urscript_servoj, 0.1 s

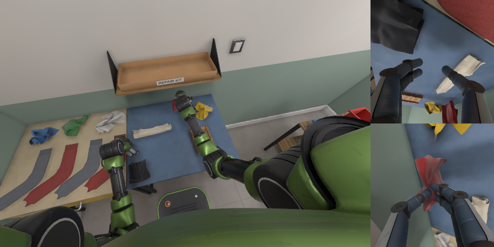R joints -12 17 84 -25 -37 -152, 723 -125 932, 46 -1 -89, -88 8 -46, 0, tips 0 -9 145, 12 4 147, -12 3 147. L joints 5 -12 119 2 -64 -160, 463 218 893, 9 -24 -97, 94 34 0, 38, tips 0 28 146, 12 -27 147, -12 -27 147. Torso joints 678. Base. Camera 100 -16 1669, 51 -12 -85, -23 -97 0
servoj([-0.2119, 0.2887, 1.4721, -0.4290, -0.6395, -2.6512]) # right
rq_move(255) # right
set_thumb([0.000, -0.009, 0.145]) # right
set_index([0.012, 0.004, 0.147]) # right
set_middle([-0.012, 0.003, 0.147]) # right
servoj([0.0909, -0.2165, 2.0833, 0.0297, -1.1256, -2.7912]) # left
rq_move(178) # left
set_thumb([0.000, 0.028, 0.146]) # left
set_index([0.012, -0.027, 0.147]) # left
set_middle([-0.012, -0.027, 0.147]) # left
set_torso([0.678])
set_base([0.000, 0.000, 0.0000])

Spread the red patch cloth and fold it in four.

servoj([-0.2036, 0.3112, 1.4280, -0.4113, -0.6030, -2.6720]) # right
set_thumb([0.000, 0.019, 0.128]) # right
set_index([0.012, -0.019, 0.134]) # right
set_middle([-0.012, -0.019, 0.134]) # right
set_middle([-0.012, -0.028, 0.147]) # left
